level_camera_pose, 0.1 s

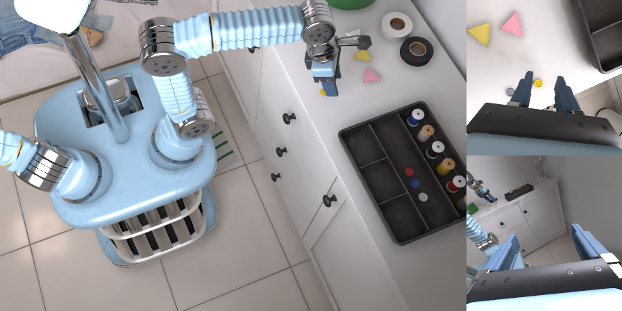R -480 958 137, 97 23 2, -1 13 -99, 94. L 242 1022 623, 33 94 -8, -21 0 -98, 40. Camera 1084, 0 92 39, 100 0 0
R380739284597523502499513401094 L560756406533594492479500402040

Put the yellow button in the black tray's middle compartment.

L559756408532594494480500402040
